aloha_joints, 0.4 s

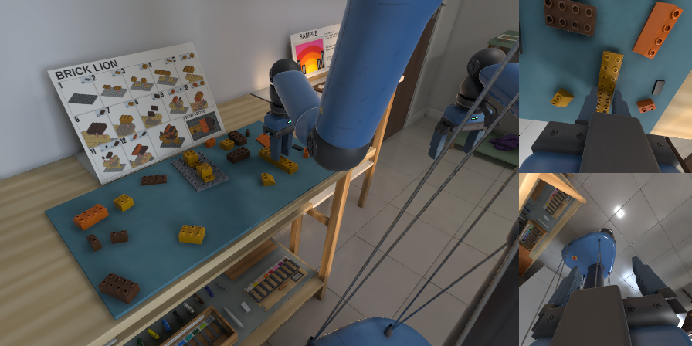R joints 12 -30 132 0 -102 0, 246 -252 92, 0 0 -100, -21 -98 0, 94. L joints -12 7 90 0 -97 31, 473 131 46, 0 0 -100, 33 -94 0, 29. Torso joints 806. Camera -216 516 539, 74 -34 -58, -41 -91 2
[-0.211, 0.127, 1.574, 0.002, -1.701, 0.549, 0.31, 0.207, -0.522, 2.296, -0.004, -1.774, -0.001, 1.00, 0.806]

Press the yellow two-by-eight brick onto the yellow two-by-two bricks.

[-0.211, 0.128, 1.555, 0.002, -1.682, 0.549, 0.00, 0.207, -0.521, 2.296, -0.005, -1.774, -0.001, 1.00, 0.806]
